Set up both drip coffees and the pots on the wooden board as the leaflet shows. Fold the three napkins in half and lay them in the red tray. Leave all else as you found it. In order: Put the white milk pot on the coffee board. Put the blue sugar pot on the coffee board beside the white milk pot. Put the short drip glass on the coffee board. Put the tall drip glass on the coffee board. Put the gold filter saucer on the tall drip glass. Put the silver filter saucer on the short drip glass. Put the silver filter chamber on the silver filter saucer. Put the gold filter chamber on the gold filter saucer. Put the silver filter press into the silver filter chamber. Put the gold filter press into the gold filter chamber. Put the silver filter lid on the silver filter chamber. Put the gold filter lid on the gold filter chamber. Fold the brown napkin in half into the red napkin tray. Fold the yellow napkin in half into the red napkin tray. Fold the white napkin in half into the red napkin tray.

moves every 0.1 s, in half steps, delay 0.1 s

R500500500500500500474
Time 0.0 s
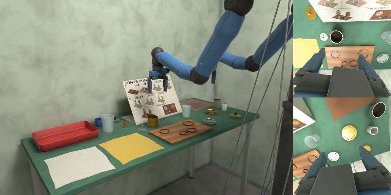C515 R606582652500600500591500542094e657539593 L516582596500600500591500542094e566546538

R505500501
R513502506500502500500
R528510512
R545516518500504500500
R562520527500506500500
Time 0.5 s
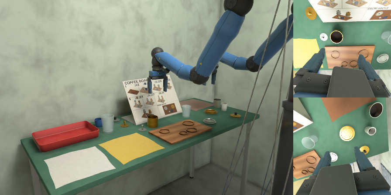C515 R610583654500600500591500541068e658539593 L516582597500600500591500542094e566546538

R576524535500508500500 L502498499
R583526535500508500500
R584528537500508500500
R578526536500508500500
R571524531502508499500
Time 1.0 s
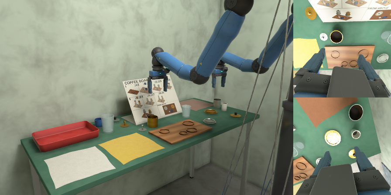C515 R631590664500600499594500534068e668542594 L516582596500600500591500542094e566546538

R558520524502506499500
R546516520500506500500
R534510515
R521506509
R511502503
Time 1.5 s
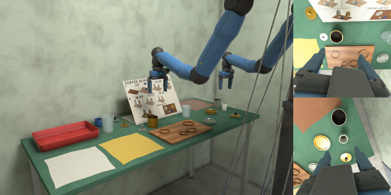C515 R644595670499600500595501530068e674543596 L516582596500600500591500542094e566546538

hold
R500500500
hold
hold
hold
R504498500500502500500
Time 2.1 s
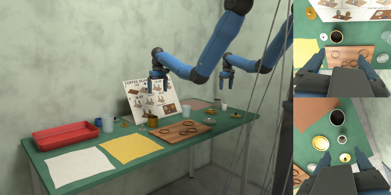C515 R645595670500600500595500530068e675543596 L516582596500600500591500542094e566546538

R506498499 B501502501
R511500498 B502503502
R511500498 B503503502
R512500497 B503504502
R515500498 B503505503
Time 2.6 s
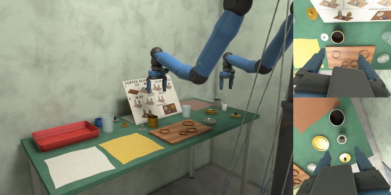C515 R645595670500600500596500529068e674543596 L515581596500600500590500543094e565546538

R520498498500502500500 B504506503
R523498496 B504506503
R525500495 B505506504
R528500496500502500500 B505507504
R530500496 B506508505
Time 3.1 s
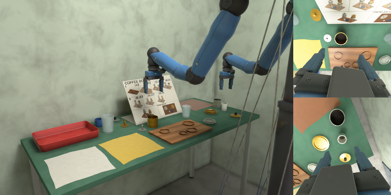C515 R645595670500600500595500530068e672545595 L509582595500600500590500544094e561546538

R531500498500502500500 B506509505
R532500495 B507509505
R535498493499502498500 B507510505
R538498494 B507511506
R541500495500504500500 B508511507
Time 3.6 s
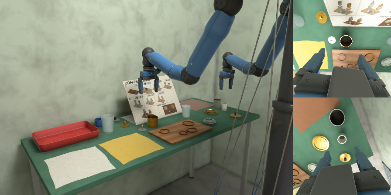C515 R645595670500600500595500530068e668547594 L501582593500600500589500546094e554546537

R541500495 B508511507
R542500497502502499500 B508512507
R544500496502502499500 B508512506
R546500492500504500500 B509512507
R547498494 B509513507
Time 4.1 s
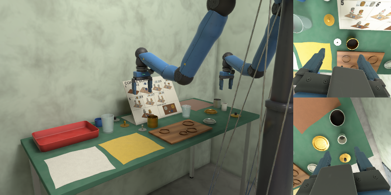C515 R645595670500600500595500530068e663549593 L493582591500600500588500548094e546546536

R547500494499502498500 B510514508
R549500493499504498500 B510514508
R547500494 B510513508
R550500494500502500500 B509513507
R552498493500504500500 B510514508
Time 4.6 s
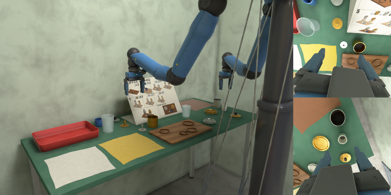C515 R645595670500600500595500530068e656550592 L480582587500600500586500550094e536546534

R553498492 B510514508
R551500492500502500500 B510514508
R547500494500504500500 B509514508
R548500495 B510514508
R550500494 B510514508
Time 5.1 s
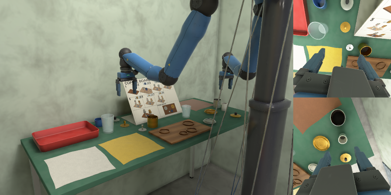C515 R644595670499600500596501529068e649551592 L469582584500600500585500553094e526546532

R552500493499504498500 B510514508
R549500493 B509513507
R547498494502502499500 B509513507
R547498494502502499500 B509513507
R547498494500504500500 B509513508
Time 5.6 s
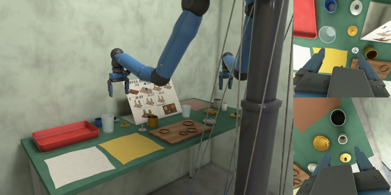C515 R644595670500600500595500530068e641552592 L458582580500600500583500555094e517546530

R544500496 B509512507
R542500497500502500500 B508512507
R541500495500502500500 B508511506
R541500495500504500500 B508511506
R538500494 B508510506
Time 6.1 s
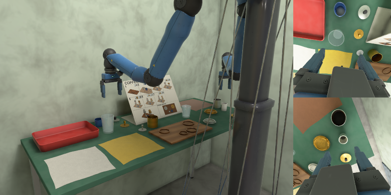C515 R644595670500600500595500530068e634552592 L448582576500600500582500558094e508546528

R536498495 B507510506
R535498496500502500500 B506509505
R530500496 B506509505
R530500496499502498500 B506508505
R528500496 B506508504
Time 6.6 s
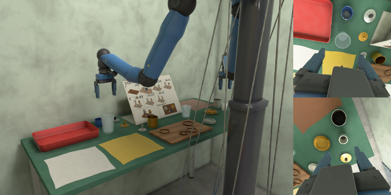C515 R644595670499600500595501530068e629552593 L440582573500600500580500559094e501546526

R524500498500502500500 B505507504
R521500497 B504506504
R521498497 B503505503
R519500496 B503505502
R515500498500502500500 B503504502
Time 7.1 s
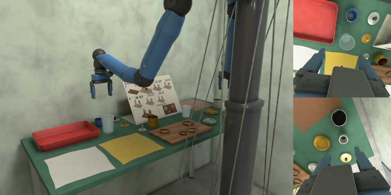C515 R644595670500600500595500530068e625552594 L435582571500600500580500560094e497546525

R511500498 B503503502
R509500499 B502502502
hold
B500501500
R503498498
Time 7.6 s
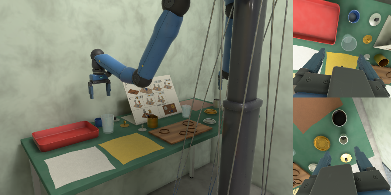C515 R643595670500600500595500530068e624551595 L433582570500600500579500561094e495546524

hold
hold
R498500501
hold
hold
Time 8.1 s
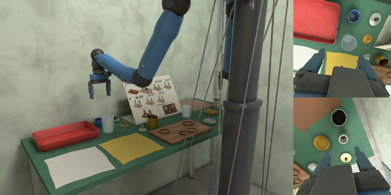C515 R644595670500600500595500530068e624551594 L433582570500600500579500561094e495546524

hold
hold
L497502506500500500484
L494508517
L488516532
L483524547
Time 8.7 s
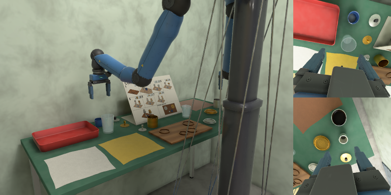C515 R644595670500600500595500530068e624551594 L433582572500600500579500561094e494545525

L477530564
L473534573
L474534571
L478530561
L482524549501502502500
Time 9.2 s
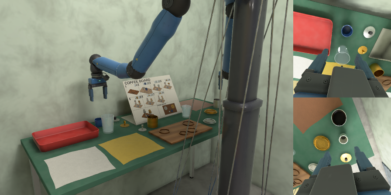C515 R644595670500600500595500530068e624551594 L426591588500600499579500561078e486536536

L485516539
L490510527
L493506516
L497504506
hold
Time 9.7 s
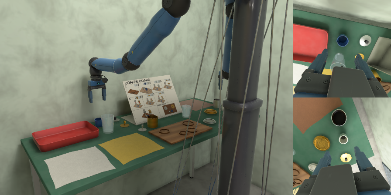C515 R644595670500600500595500530068e624551594 L423596598500600500580500560078e481528544

hold
L500498500
L500500500
R500508500e500508500 L500508500e500508500
R500522500e500524500 L500522500e500524500
R500538500e500538500 L500536500e500538500
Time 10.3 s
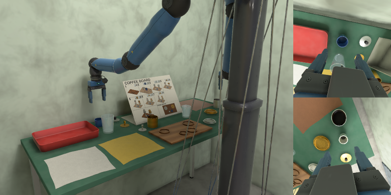C515 R644595670500600500595500530068e624552594 L423596598500600500580500560078e481528544

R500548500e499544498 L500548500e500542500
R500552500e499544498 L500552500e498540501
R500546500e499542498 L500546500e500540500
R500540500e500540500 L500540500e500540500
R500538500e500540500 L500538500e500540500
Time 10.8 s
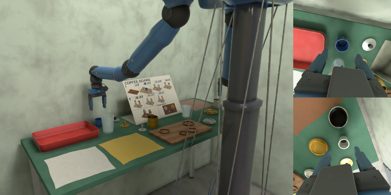C515 R644607670500600500595500530068e623563594 L423608598500600500580500560078e480539544

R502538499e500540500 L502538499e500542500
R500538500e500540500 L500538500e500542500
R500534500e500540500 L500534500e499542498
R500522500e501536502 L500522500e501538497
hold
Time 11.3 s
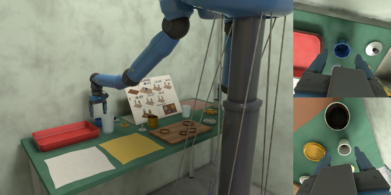C515 R644619670500600500595500530068e624574594 L423620598500600500580500560078e481550544

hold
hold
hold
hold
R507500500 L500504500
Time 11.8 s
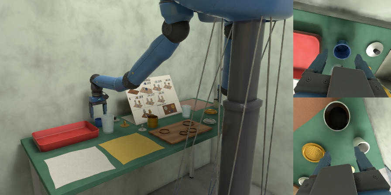C515 R644620670500600500595500530068e624576595 L423621598500600500580500560078e481552544

R518500503 L500508500
R533500509 L499512498
R546500512 L500518500
R551500512500502500500 L500524500
R546504512 L500528500
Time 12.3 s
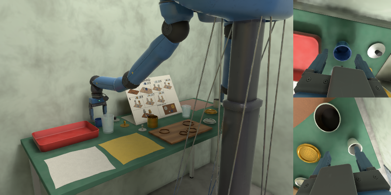C515 R649620672500600500595500530068e626575597 L422623598500600500580500560078e480552544

R533516509 L500528500
R519528505 L500526500
R508536502 L500522500502500499500
R502536499 L500516500
R499528498 L499510498
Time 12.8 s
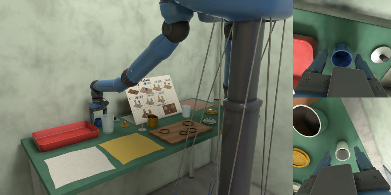C515 R658625674500600499596501529068e630573600 L423630598500600500580500560078e479549546

R499518498 L500506500
hold
hold
hold
R500500500500500500494 L500500500500500500494
hold
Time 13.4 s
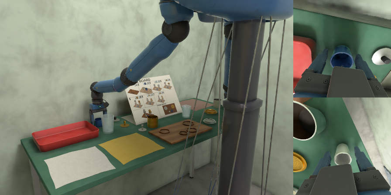C515 R658630674500600500596500529068e629574600 L423632598500600500580500560078e478548546

hold
hold
R500500500500500500494
L501498497500500500494
R502498499500500500494
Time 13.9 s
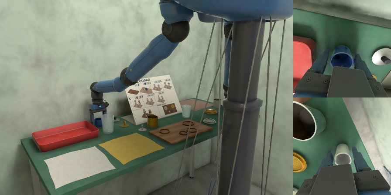C515 R658630674500600500596500529056e629574600 L423632598500600500580500560067e478548546

L500500500500500500494
R500500500500500500494
L500500500500500500494
R500500500500500500494
L500500500500500500494
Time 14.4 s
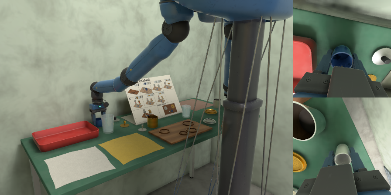C515 R658630674500600500596500529041e629574600 L423632598500600500580500560056e478548546

R499500498500500500494
hold
hold
hold
R500496500 L500496500
R500486500e500486500 L500486500e498484501
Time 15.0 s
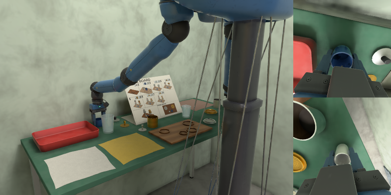C515 R658630674500600500596500529040e629574600 L423632598500600500580500560056e478548546

R500470500e500470500 L500470500e497466502
R502458499e500460500 L499456498e498458501
R502448499e500458500 L501448497e502464496
R502446499e500458500 L501446497e504466495
R500452500e500458500 L502454499e502460499
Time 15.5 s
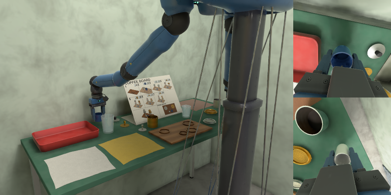C515 R658620674500600500596500529040e629566600 L422622598500600500580500560056e478541546

R500458500e500458500 L502458499e498456501
R500460500e500458500 L500458500e499454503
R500458500e500458500 L500458500e498456501
R500458500e500460500 L500458500e498456501
R500458500e500460500 L502458499e500458500
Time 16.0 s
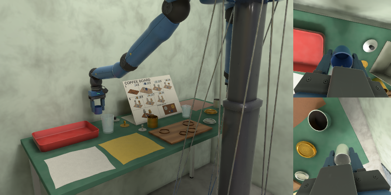C515 R658608674500600500596500529040e629554600 L422610598500600500580500560056e478529546

R500458500e499458498 L502456499e500458500
R500464500e499458498 L500462500e498450504
R500476500e499466498 L500476500e494454506
Le496478505
hold
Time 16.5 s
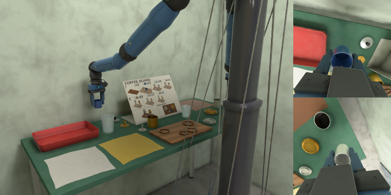C515 R658599674500600500596500529040e629543600 L423601598500600500580500560056e478517546

hold
hold
hold
R493498492
R484498484500498500500
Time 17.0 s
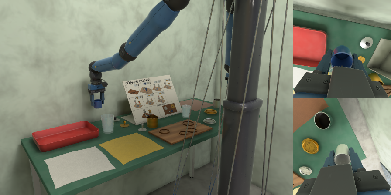C515 R658599674500600500596500529040e629542600 L423602598500600500580500560056e478517546

R467500475500494500500
R451502463500490500500
R436502454500490500500
R427502445500488500500
R422502441501488502500
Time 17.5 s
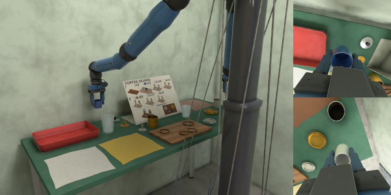C515 R645600665500600500593500536040e624547590 L423602598500600500580500560056e478517546

R421502439501488502500
R424504440500486500500
R422504441498486501500
R422504441498488501500
R422504441500488500500
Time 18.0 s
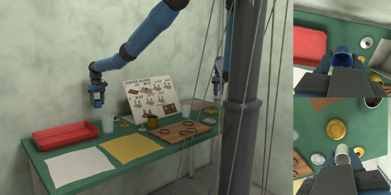C515 R626600650500600500588499547040e616551571 L423601598500600500580500560056e478517546

R422504441501488502500
R424504440499490503500
R425504437498490501500
R425504437500490500500
R426506436501488502500
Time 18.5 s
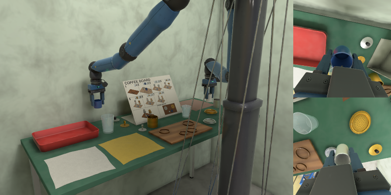C515 R603602631501600500582499557040e617550554 L423601598500600500580500560056e478517546

R428508435499488503500
R429508433499488503500
R431510432498488501500
R432512431498486501500
R435512427499486503500
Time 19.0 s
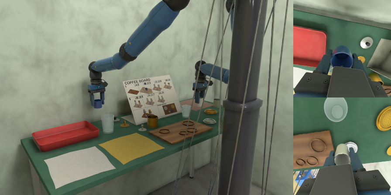C515 R585604615501600501576499565040e626549546 L423601598500600500580500560056e478517546

R438514425499486503500
R442516423498484501500
R446518418498484501500
R449520416498484501500
R452520417498486501500
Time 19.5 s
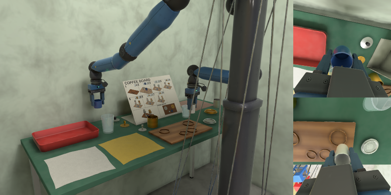C515 R569608593500600501566499575040e636548550 L423601598500600500580500560056e478517546

R454522416498486501500
R456524415498488501500
R457528417498488501500
R462530422498492501500
R468530433498496501500
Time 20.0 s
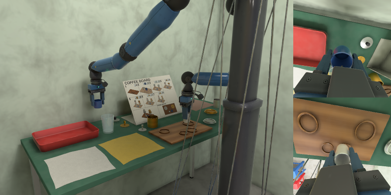C515 R556615568500600501555499583040e636549561 L423601598500600500580500560056e478517546

R474528448
R480524458
R488516472
R493510483
hold
